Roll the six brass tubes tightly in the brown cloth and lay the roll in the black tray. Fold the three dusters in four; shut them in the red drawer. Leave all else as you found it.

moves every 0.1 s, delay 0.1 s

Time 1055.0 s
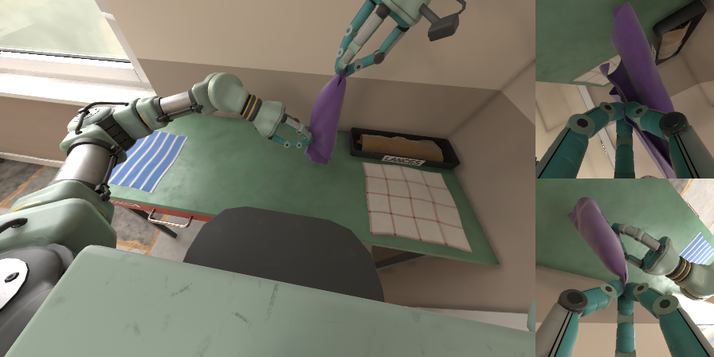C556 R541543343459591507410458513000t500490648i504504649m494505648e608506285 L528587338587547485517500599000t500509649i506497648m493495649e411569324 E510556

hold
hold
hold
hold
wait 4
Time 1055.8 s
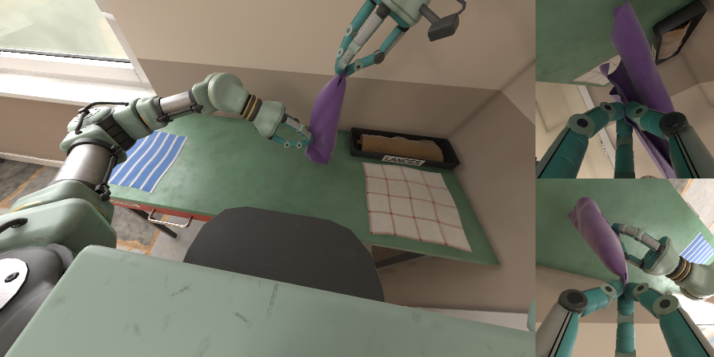C556 R541543343459591507410458513000t500490648i504504649m494505648e608506285 L528587338587547485517500599000t500509649i506497648m493495649e411569324 E510556

hold
hold
hold
hold
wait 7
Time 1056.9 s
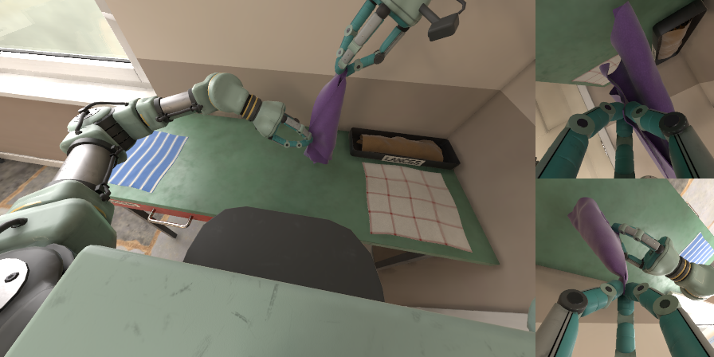C556 R541543343459591507410458513000t500490648i504504649m494505648e608506285 L528587338587547485517500599000t500509649i506497648m493495649e411569324 E510556

hold
hold
hold
hold
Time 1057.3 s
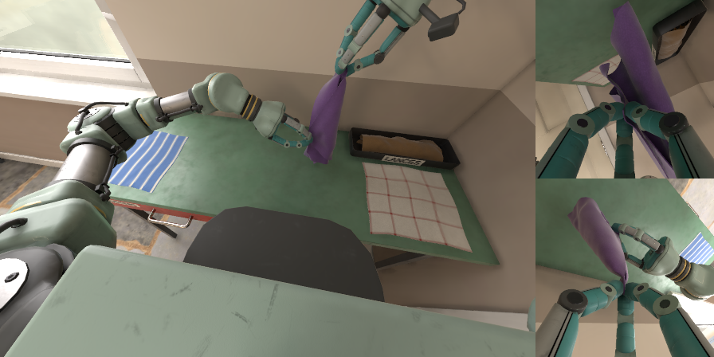C556 R541543343459591507410458513000t500490648i504504649m494505648e608506285 L528587338587547485517500599000t500509649i506497648m493495649e411569324 E510556

R498499497501499500500 L494497498500500502500
R496498495501499501500 L487495498501500505500
R494498492501498501500 L479492497501500507500
R492498491501498502500 L475491496502500509500
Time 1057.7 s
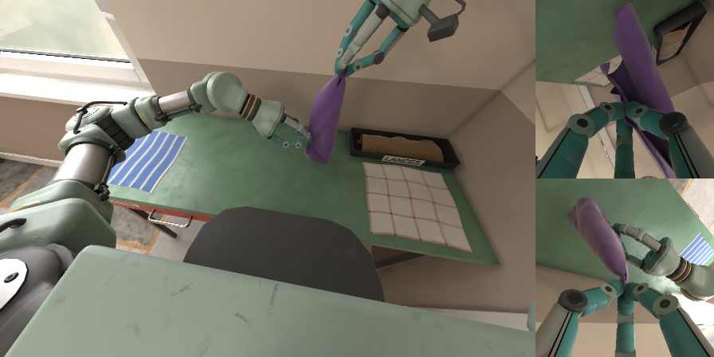C556 R540543342458591507410458512000t500490648i504504649m494505648e608506285 L527586338586548485517500599000t500509649i506497648m493495649e411568323 E510556

R491498490 L472489496502500510500
R490499489502498502500 L470488496502500511500
R489499489502498502500 L468486496502500512500
R488500488502497502500 L466485495502500513500
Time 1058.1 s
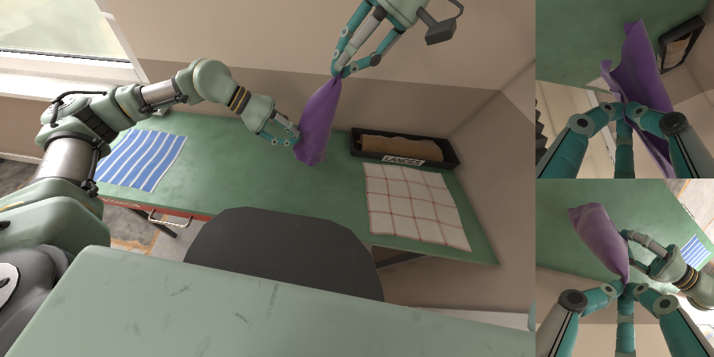C556 R538542340457590508411456510000t500490648i504504649m494505648e609506285 L519584337581557486517500599000t500509649i506497648m493495649e405561322 E510556

R487500488502497502500 L463484495502500514500
R485501487502497502500 L462483495503501515500
R484502486502497503500 L461481495503501516500
R483503486502497503500 L461480494503500516500m540524460
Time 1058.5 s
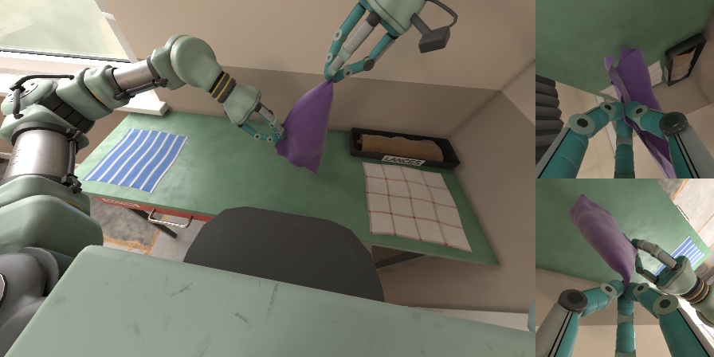C556 R534543337455589508411454506000t500490648i504504649m494505648e610507284 L507580336572568488517500599000t500509649i506497648m493495649e400552319 E510556

R483504486502496503500 L461479494503500516500
R482504486502496503500e498502503 L461478494503500516500
R481505486502496503500 L461477494503500517500
R479506486502497503500 L462476493503500517500
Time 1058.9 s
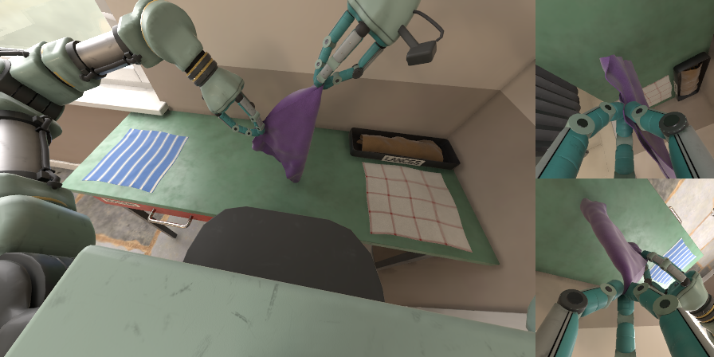C556 R528544333452587508413451502000t500490648i504504649m494505648e610508285 L494574335559580490517499599000t500509649i506497648m493496649e395542316 E510556

R479507486502497503500 L463476493502500517500
R478507486503497502500 L465476493502500517500
R478507487503497502500 L466476493502500516500
R478507487503497502500 L468476493503500516500
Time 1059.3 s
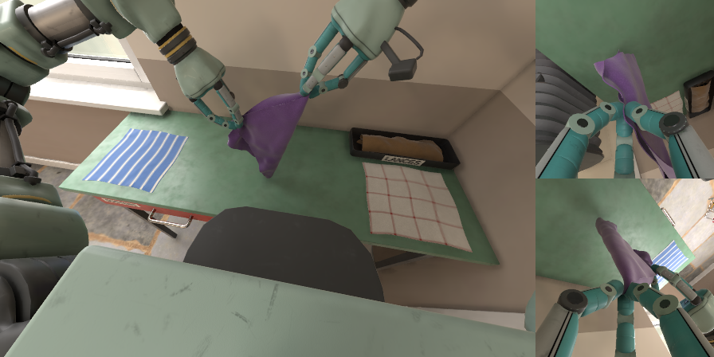C556 R521546329449586509414449498000t500490648i504504649m494505648e610509286 L482567333544589492517500599000t500509649i506497648m493496649e393533312 E510556

R478507488502497503500 L470477493503500515500e499470489
R478507489502497503500 L473478493503500515500
R479507490502497503500 L475479494502500514500
R480507490502498502500 L477480494502500513500
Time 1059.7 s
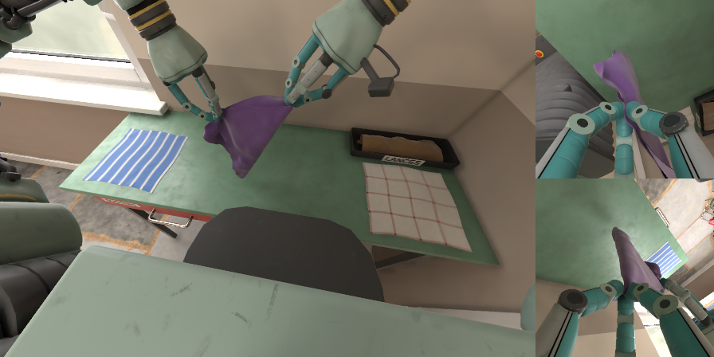C556 R514549325447584509415447493000t500490648i504504649m494505648e608510288 L472561331529596495517500599000t500509649i506497648m493496649e392524309 E510556

R481506491502498502500 L479482495502500512500
R482505491502498502500 L482483494502501511500
R484504492 L484485495502501510500
R486504493501498501500 L487486495501500508500
